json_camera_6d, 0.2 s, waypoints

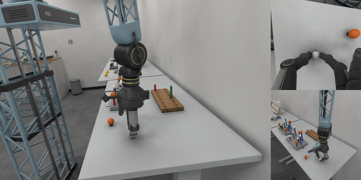R -14 149 586, 1 95 31, -17 -31 94, 20, tips 0 -23 176, 30 123 159, 0 20 178, -30 124 158. Camera 364, -8 -94 -32
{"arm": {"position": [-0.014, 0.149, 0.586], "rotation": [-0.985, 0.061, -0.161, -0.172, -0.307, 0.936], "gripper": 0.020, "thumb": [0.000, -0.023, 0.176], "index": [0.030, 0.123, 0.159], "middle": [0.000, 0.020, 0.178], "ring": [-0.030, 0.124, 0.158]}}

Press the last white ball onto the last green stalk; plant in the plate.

{"arm": {"position": [0.000, 0.123, 0.601], "rotation": [-0.985, 0.061, -0.161, -0.172, -0.306, 0.936], "gripper": 0.004, "thumb": [0.000, -0.012, 0.172], "index": [0.030, 0.114, 0.166], "middle": [0.000, 0.002, 0.171], "ring": [-0.030, 0.117, 0.164]}}
